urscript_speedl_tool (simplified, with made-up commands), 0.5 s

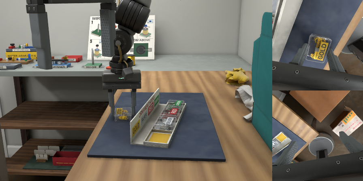R -86 70 458, 0 100 0, -64 0 -77, 110. L -46 309 881, 0 100 0, -100 0 -2, 51. Camera 1138, -1 27 96, 100 2 0

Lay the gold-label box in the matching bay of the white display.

right: speedl(in_tool([0.000, 0.000, 0.000, 0.00, 0.00, 0.00]), a=5)
right: rq_move(0)
left: speedl(in_tool([0.009, -0.005, -0.096, 0.00, 0.00, -0.14]), a=5)
left: rq_move(147)
